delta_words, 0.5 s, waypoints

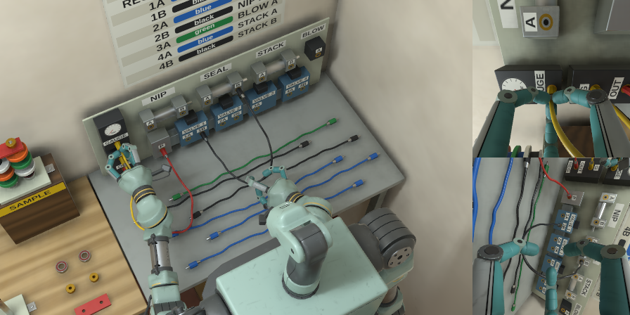R 48 1619 884, -62 42 66, -2 -85 52, 42, tips 0 -29 133, 25 15 133, -25 14 132. L -333 1552 944, -47 1 88, 45 87 23, 5, tips 0 11 132, 9 -6 133, -10 -5 133. Base. Camera 1761, -1 86 51, 100 1 0

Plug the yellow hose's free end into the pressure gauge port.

R down 1 away 1 tipaway 0 open 1t500499500i500500500m500501500 L left 9 up 4 away 13 tipaway 0 open 1t500483487i479513480m521512481 B500500500
